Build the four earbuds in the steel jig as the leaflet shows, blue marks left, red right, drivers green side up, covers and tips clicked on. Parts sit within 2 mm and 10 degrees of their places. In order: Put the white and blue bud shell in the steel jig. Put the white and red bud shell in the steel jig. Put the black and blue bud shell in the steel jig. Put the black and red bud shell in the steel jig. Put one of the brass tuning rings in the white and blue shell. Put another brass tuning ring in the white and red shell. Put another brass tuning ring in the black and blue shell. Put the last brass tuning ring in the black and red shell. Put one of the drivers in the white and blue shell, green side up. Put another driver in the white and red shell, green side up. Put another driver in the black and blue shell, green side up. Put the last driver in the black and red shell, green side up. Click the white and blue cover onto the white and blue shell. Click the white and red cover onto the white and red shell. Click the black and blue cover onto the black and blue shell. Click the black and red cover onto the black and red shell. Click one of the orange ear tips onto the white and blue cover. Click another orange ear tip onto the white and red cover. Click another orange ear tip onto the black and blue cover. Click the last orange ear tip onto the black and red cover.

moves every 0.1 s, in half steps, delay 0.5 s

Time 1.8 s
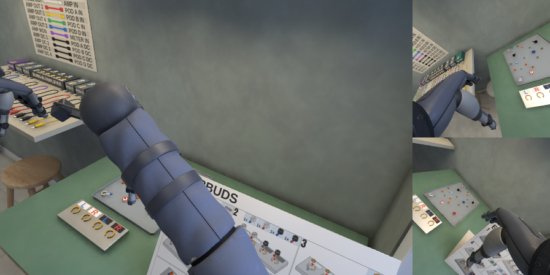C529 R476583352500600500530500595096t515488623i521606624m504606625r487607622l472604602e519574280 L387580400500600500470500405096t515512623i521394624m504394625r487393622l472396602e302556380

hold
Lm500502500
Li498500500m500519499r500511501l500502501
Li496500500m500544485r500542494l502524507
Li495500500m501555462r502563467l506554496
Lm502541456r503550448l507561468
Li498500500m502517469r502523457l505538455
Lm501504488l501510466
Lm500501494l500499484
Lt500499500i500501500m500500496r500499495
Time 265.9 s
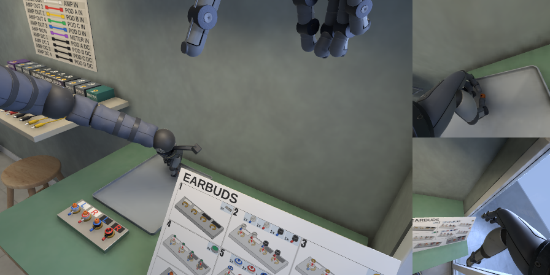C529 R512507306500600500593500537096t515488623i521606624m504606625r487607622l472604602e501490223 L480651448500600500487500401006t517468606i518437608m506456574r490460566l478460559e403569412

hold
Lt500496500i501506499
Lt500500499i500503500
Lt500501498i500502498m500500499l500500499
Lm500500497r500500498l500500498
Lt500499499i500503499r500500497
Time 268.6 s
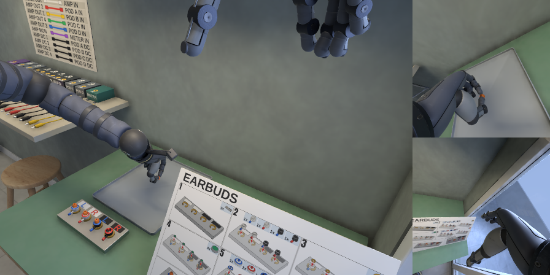C529 R512507306500600500593500537096t515488623i521606624m504606625r487607622l472604602e501490223 L465638417500600500472501404001t517465606i518444608m506456569r491459562l479460556e384562417

L453496405500512500500
L461498417498510501500
L468502433498506501500
L478510455500504500500
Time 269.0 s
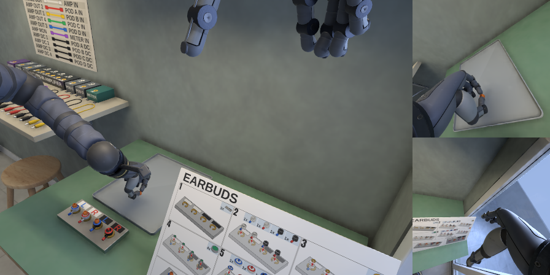C529 R512507306500600500593500537096t515488623i521606624m504606625r487607622l472604602e501490223 L454637396500600500462500407001t517465606i519444608m506456569r491459562l479460556e380565416

L487516475
L495514489501502502500
L499508498
hold
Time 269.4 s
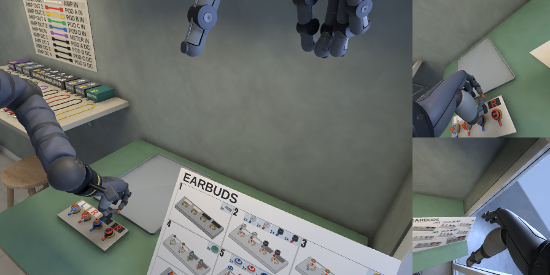C529 R512507306500600500593500537096t515488623i521606624m504606625r487607622l472604602e501490223 L445636377500600500455500411001t517465606i518444608m506456569r491459562l479460556e380570413

hold
hold
hold
hold
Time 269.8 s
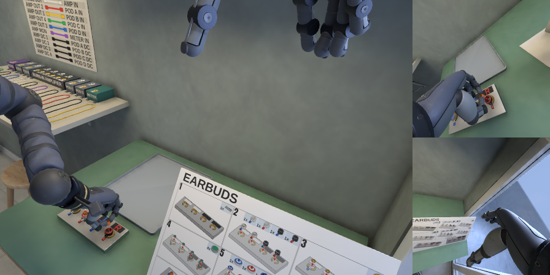C529 R512507306500600500593500537096t515488623i521606624m504606625r487607622l472604602e501490223 L442638372500600501453500412001t517465606i518444608m506456569r491459562l479460556e381573411

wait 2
L499508498
L497514497
L497514499
L500510500
L500506500t501499500i501503498r499500499
L500506500
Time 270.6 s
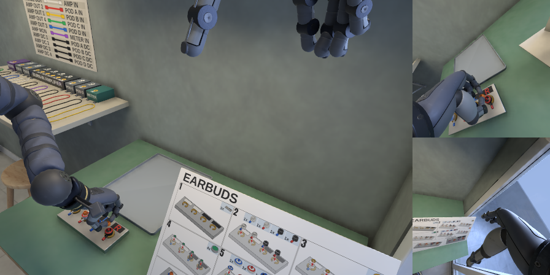C529 R512507306500600500593500537096t515488623i521606624m504606625r487607622l472604602e501490223 L443639373500600501453500412001t517465606i518444608m506456569r491459562l479460556e381573411

L500506500
L500506500
hold
hold
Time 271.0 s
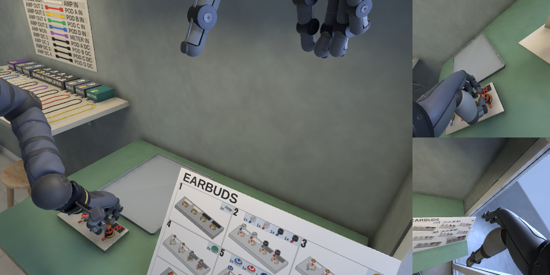C529 R512507306500600500593500537096t515488623i521606624m504606625r487607622l472604602e501490223 L442642372500600500453500412001t517466606i519444608m506456569r490459562l479460556e380574410

hold
Lt500495498i500504499m500500499
Lt500492496i501506497m500500498r500499498l500499498
L500502500t501488494i502509495m500500497r500499497
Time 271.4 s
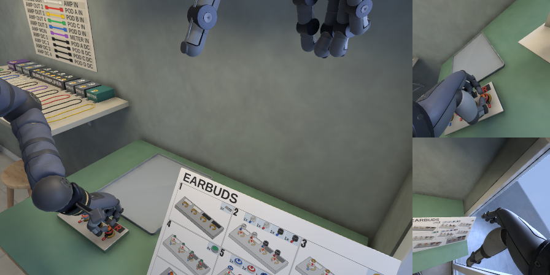C529 R512507306500600500593500537096t515488623i521606624m504606625r487607622l472604602e501490223 L442643372500600501453500412001t518466607i519444607m506456569r490459561l479460556e380574410

L500506500i502510495m500500497l500499498
L500508500t501487493m500500497r500499497l500499498
L500510500m500500497l500499498
L500514500t501488494m500499498r500499498l500499498
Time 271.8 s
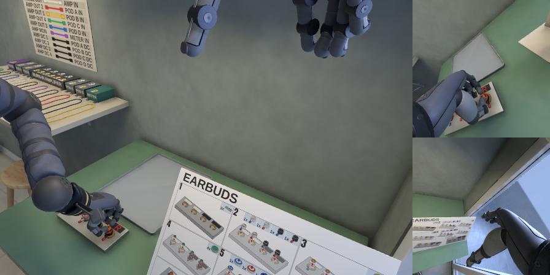C529 R512507306500600500593500537096t515488623i521606624m504606625r487607622l472604602e501490223 L442643372500600500453500412001t518466607i519444607m506456568r490459561l479460555e380574410

L498516501498500501500
L497516499
L496518502
hold
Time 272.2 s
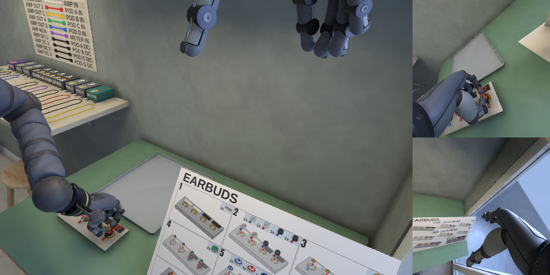C529 R512507306500600500593500537096t515488623i521606624m504606625r487607622l472604602e501490223 L442643372500600501453501412001t518466607i520444608m506456565r490458558l478459553e380574410

L498514501
L498504501
L498498501
L500498500
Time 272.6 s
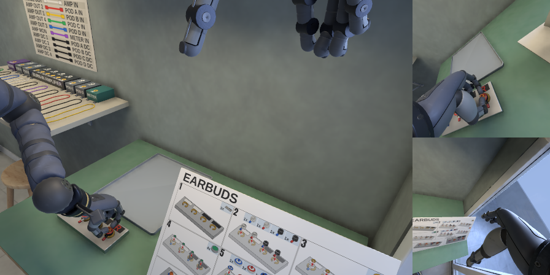C529 R512506305500600500593500537096t515488623i521606624m504606625r487607622l472604602e501490223 L443644372501600500453500412002t517466606i520443607m506455563r490457556l478458551e380575410

L500498500t502489495i501512493m500500499
Lt502492497i500509495r500499499
Lt501495498i499506496
Lt501495498
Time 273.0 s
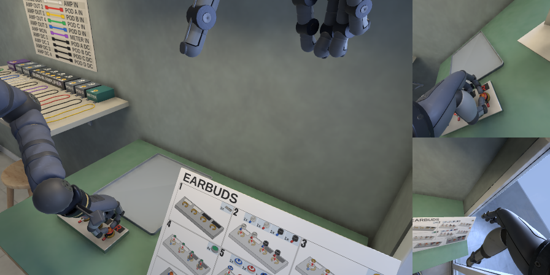C529 R512507306500600500593500537096t515488623i521606624m504606625r487607622l472604602e501490223 L442644372500600500453500412001t517465606i520443609m506455563r490457556l478458551e380575410

hold
hold
L500500500500506500500
L500500500500512500500e500488511
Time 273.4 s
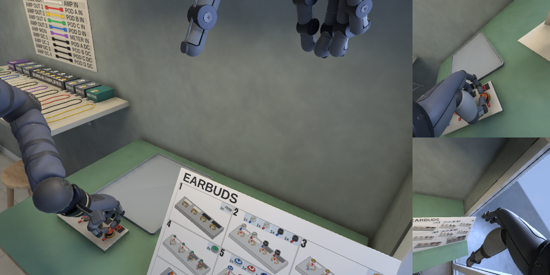C529 R512507306500600500593500537096t515488623i521606624m504606625r487607622l472604602e501490223 L442644372500600500453500412001t518465607i519443609m506455563r490457556l478458551e380575410

L500500500500516500500
L500500500500514500500
L500502500500508500500
hold
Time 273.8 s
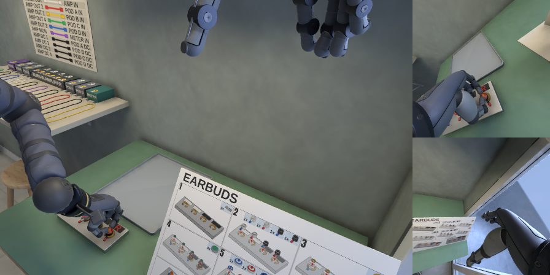C529 R512507306500600500593500537096t515488623i521606624m504606625r487607622l472604602e501490223 L442644372500600500452500412001t518465607i518443608m507455563r490457556l478458551e380574410

hold
hold
Lt500496498i501504498
L500500500t500499499i500501499
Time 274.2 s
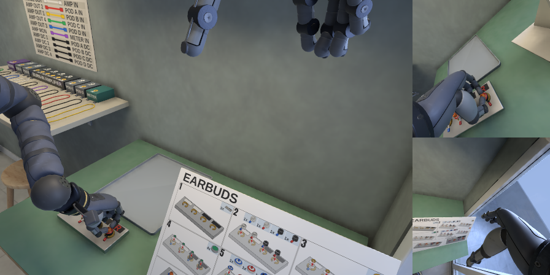C529 R512507306500600500593500537096t515488623i521606624m504606625r487607622l472604602e501490223 L442644372500600500444500417001t519466607i518444608m507455563r490457556l478458551e380572411

Lt500501500i500499500
Lt500502500i500498500
Lt500504501i499496500
Lt500503500i499495500m500500502r500501501l500501501
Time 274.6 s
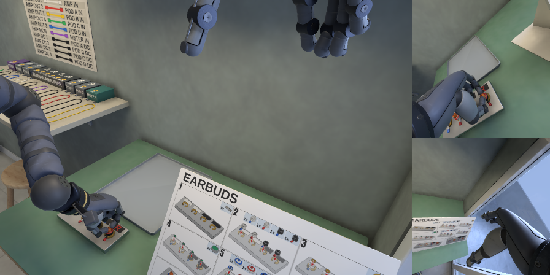C529 R512507306500600500593500537096t515488623i521606624m504606625r487607622l472604602e501490223 L442644372500600500444500417001t519466607i518444608m507455563r490457556l478458551e380572412

Lt500501500m500501506r500501502l500500503
Lt499500500m500502507r500502506l500501504
Lt499499500m500501507r500501504l501502506
Lm500500506r500502506
